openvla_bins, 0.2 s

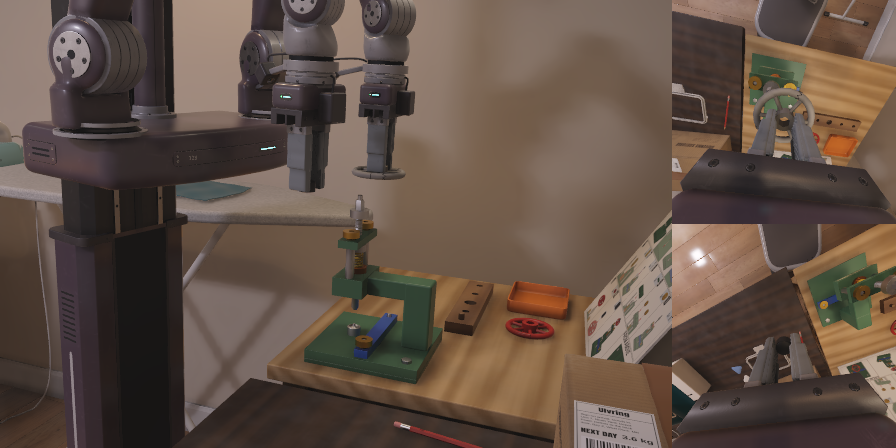R -38 -57 896, -4 97 24, 57 -17 80, 21. L 69 -96 1087, -5 97 24, 35 -21 91, 24. Base. Camera 469, 4 -97 -24

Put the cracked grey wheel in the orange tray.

129 128 128 128 128 128 0 159 135 149 128 127 128 0 128 128 128
